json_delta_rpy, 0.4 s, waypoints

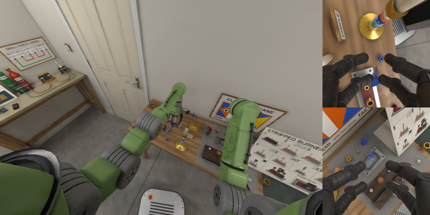R 465 -385 302, 20 -47 -86, -92 -40 1, 28, tips 18 -23 147, 18 22 146, -18 23 146, -18 -23 146. L 545 -39 182, -34 -4 -94, -81 52 27, 23, tips 18 19 147, 18 -19 147, -18 -11 145, -18 11 144. Base. Camera 113 8 831, 66 8 -75, 13 -99 0

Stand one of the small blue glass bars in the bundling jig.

{"right": {"position": {"x": 0.0, "y": -0.3, "z": -0.6}, "grip": 0.23, "thumb": {"thumb_x": 0.0, "thumb_y": -0.8, "thumb_z": -0.1}, "index": {"index_x": 0.0, "index_y": 0.2, "index_z": 0.1}, "middle": {"middle_x": 0.0, "middle_y": -0.1, "middle_z": 0.0}, "ring": {"ring_x": 0.0, "ring_y": 0.1, "ring_z": 0.1}}, "left": {"position": {"x": -3.2, "y": -87.7, "z": 36.4}, "rotation": {"roll": 2.6, "pitch": 1.9, "yaw": 10.3}, "thumb": {"thumb_x": 0.0, "thumb_y": 0.7, "thumb_z": 0.0}, "index": {"index_x": 0.0, "index_y": -0.1, "index_z": 0.0}, "middle": {"middle_x": 0.0, "middle_y": 6.1, "middle_z": -2.2}, "ring": {"ring_x": 0.0, "ring_y": -6.0, "ring_z": -2.2}}, "base": {"forward": 0.0, "left": -0.2, "turn_left": 0.0}}
